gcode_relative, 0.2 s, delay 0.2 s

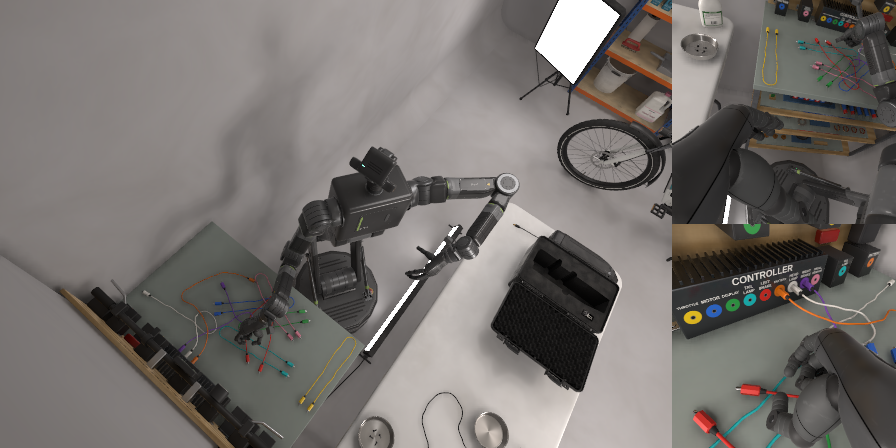R 315 -579 56, 49 -17 -86, -33 -94 0, 9, tips 18 30 107, 18 65 108, 6 43 74, -10 40 66, -21 39 60. L 235 134 258, -63 -41 -66, -71 65 27, 96, tips 15 12 123, 21 -106 124, 4 -106 125, -13 -107 122, -28 -104 102. Base. Camera 681 -562 1720, -41 26 -87, 33 94 13

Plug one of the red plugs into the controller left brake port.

T1 G91 G1 X1.1 Y0.5 Z-0.9 A0.0 B0.0 C0.0 S9.1
T2 G91 G1 X0.4 Y0.5 Z-0.1
